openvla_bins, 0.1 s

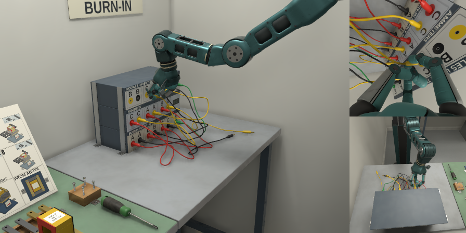R -68 -74 1356, -35 60 72, -70 -68 22, 20, tips 0 30 106, 9 5 149, -13 7 150. Base. Camera 1441, -1 -94 -34

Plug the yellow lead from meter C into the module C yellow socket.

127 128 128 128 128 128 31 128 128 128 128 128 128 128 128 128 128 128 128
